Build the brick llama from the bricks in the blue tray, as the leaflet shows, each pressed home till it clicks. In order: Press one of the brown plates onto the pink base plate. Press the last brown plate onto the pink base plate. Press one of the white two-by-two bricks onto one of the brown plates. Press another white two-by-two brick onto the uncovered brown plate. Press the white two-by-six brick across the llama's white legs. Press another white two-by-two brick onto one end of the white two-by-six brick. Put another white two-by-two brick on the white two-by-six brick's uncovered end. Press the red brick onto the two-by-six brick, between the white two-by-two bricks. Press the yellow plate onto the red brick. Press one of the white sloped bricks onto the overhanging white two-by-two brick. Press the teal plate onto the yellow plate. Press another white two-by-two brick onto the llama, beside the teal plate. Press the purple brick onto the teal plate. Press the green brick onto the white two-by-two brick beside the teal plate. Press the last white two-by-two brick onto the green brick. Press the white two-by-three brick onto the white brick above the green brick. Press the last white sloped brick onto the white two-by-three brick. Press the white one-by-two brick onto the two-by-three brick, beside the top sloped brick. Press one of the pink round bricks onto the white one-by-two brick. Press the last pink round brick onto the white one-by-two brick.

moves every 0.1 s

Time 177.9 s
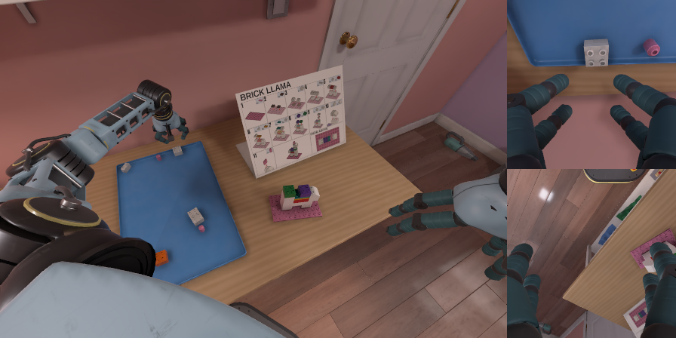C552 R571580279500600500412500548112t519434631i519566631m481566631r481434631e619541221 L423638398489595530407500463043t519529631i519470631m481471631r481529631e407578309

L490523503
hold
hold
hold
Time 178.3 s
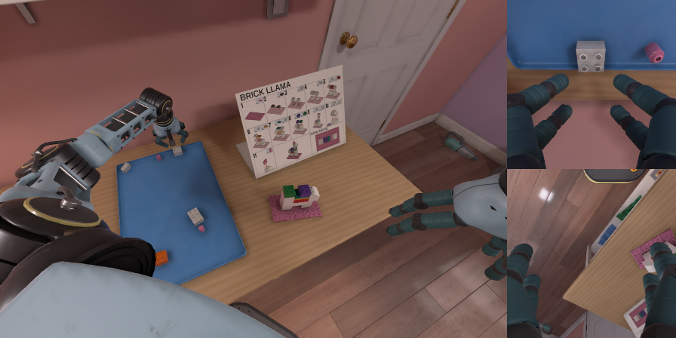C552 R571580279500600500412500548112t519434631i519566631m481566631r481434631e619541221 L421644399486594531409500459043t519529631i519470631m481471631r481529631e409580309

hold
L500509498500499500500
L500518498500498500500
L500523498
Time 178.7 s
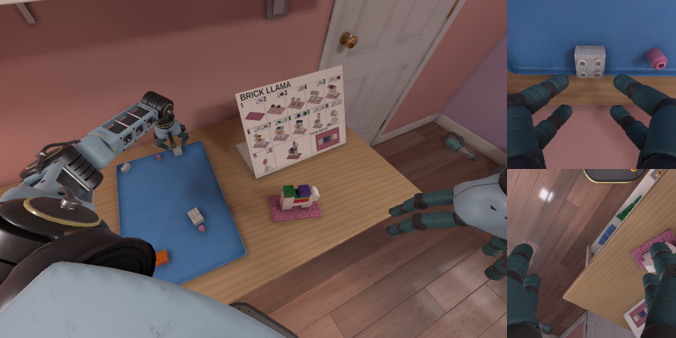C552 R571580279500600500412500548112t519434631i519566631m481566631r481434631e619541221 L420647399486594531409500458043t519529631i519470631m481471631r481529631e409581309

L500522498
L500516498
L500510498t500495500i500505500m500505500r500495500
Lt500498500i500503500m500503500r500497500
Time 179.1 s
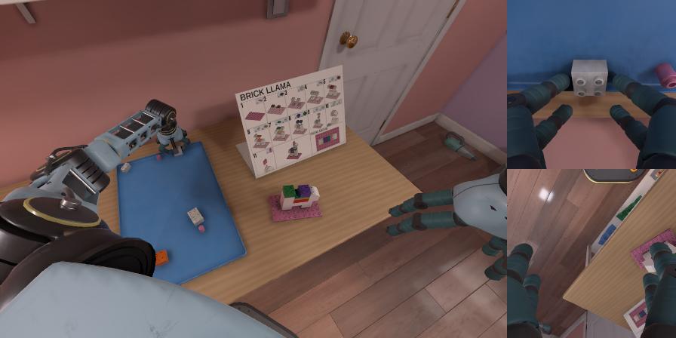C552 R571580279500600500412500548112t519434631i519566631m481566631r481434631e619541221 L420653399485594531409500458041t519528631i519471631m481471631r481528631e412584309

Lt500489497i500517496m500517496r500483496
L501499499t500496500i500504500m500504500r500496500
Lt500496501i500503501m500504501r500497501
Lt500500501i500502501m500500501r500500501
